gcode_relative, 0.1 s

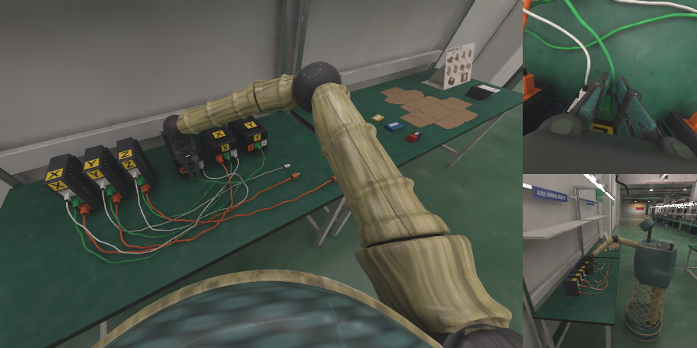R 747 205 72, 2 0 -100, -34 94 -1, 15. Base. Head -8 47. Camera 128 -12 679, 68 -9 -73, -14 -99 0

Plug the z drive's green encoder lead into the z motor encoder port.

G91 G1 X1.9 Y1.2 Z0.2 A0.0 B0.0 C0.0 S0.0
